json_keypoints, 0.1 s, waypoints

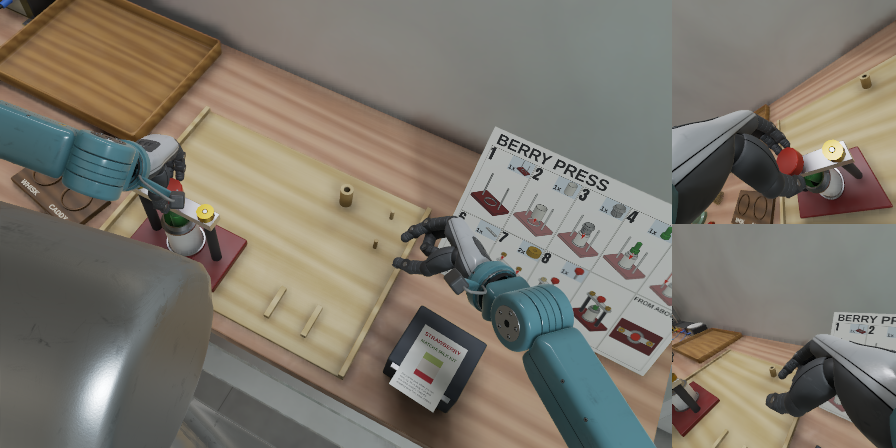R 468 -101 225, -15 73 -67, 98 19 0, 15, tips 15 25 125, 15 68 126, 7 44 74. L 393 261 192, 0 -1 -100, -93 -36 1, 45, tips 16 -17 124, 21 -77 126, 4 -76 125. Camera 50 -179 960, 47 21 -86, 49 -87 5
{"right": {"points": [485.1, -188.9, 304.7, 450.3, -104.5, 224.8, 485.1, -97.6, 224.8], "thumb": [15.0, 25.4, 124.8], "index": [15.3, 68.1, 125.8], "middle": [6.5, 43.7, 74.1]}, "left": {"points": [393.3, 261.8, 312.2, 362.7, 249.1, 192.4, 423.2, 272.6, 192.0], "thumb": [15.6, -16.8, 124.3], "index": [21.4, -76.9, 125.6], "middle": [3.9, -76.4, 125.1]}}

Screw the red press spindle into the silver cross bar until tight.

{"right": {"points": [484.7, -189.5, 304.4, 450.6, -104.6, 224.6, 485.9, -98.0, 224.6], "thumb": [14.9, 25.6, 124.8], "index": [15.1, 68.1, 125.8], "middle": [5.7, 43.9, 74.4]}, "left": {"points": [394.6, 261.8, 312.2, 374.2, 236.8, 192.2, 414.2, 287.5, 192.2], "thumb": [15.8, -16.6, 124.3], "index": [21.4, -77.0, 125.5], "middle": [3.9, -75.7, 125.1]}}
